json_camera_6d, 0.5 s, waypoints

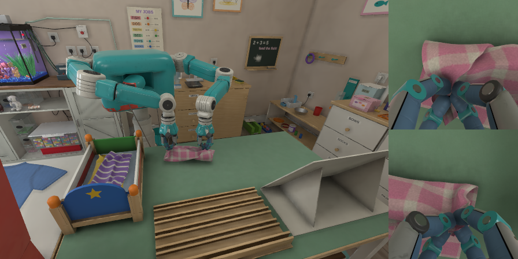R -113 82 819, 0 90 43, -78 -27 56, 0, tips 0 -5 121, 8 0 123, 0 9 123, -13 0 122. L 48 85 840, 0 90 43, -62 33 -71, 6, tips 0 7 122, 10 0 122, 0 -13 122, -5 0 122. Base. Camera 546, 3 -87 -50
{"right": {"position": [-0.113, 0.082, 0.819], "rotation": [-0.625, 0.334, -0.706, -0.781, -0.273, 0.562], "gripper": 0.000, "thumb": [0.000, -0.005, 0.121], "index": [0.008, 0.000, 0.123], "middle": [0.000, 0.009, 0.123], "ring": [-0.013, 0.000, 0.122]}, "left": {"position": [0.048, 0.085, 0.840], "rotation": [0.782, 0.268, -0.562, -0.623, 0.331, -0.709], "gripper": 0.006, "thumb": [0.000, 0.007, 0.122], "index": [0.010, 0.000, 0.122], "middle": [0.000, -0.013, 0.122], "ring": [-0.005, 0.000, 0.122]}, "base": [0.000, 0.000, 0.000]}

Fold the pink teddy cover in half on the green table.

{"right": {"position": [-0.109, 0.073, 0.845], "rotation": [-0.716, 0.309, -0.626, -0.698, -0.340, 0.630], "gripper": 0.000, "thumb": [0.000, 0.008, 0.112], "index": [-0.015, 0.000, 0.106], "middle": [0.000, -0.015, 0.106], "ring": [0.007, 0.000, 0.109]}, "left": {"position": [0.054, 0.086, 0.850], "rotation": [0.699, 0.335, -0.632, -0.715, 0.312, -0.625], "gripper": 0.000, "thumb": [0.000, -0.006, 0.113], "index": [-0.012, 0.000, 0.108], "middle": [0.000, 0.009, 0.109], "ring": [0.016, 0.000, 0.107]}, "base": [0.000, 0.000, 0.000]}
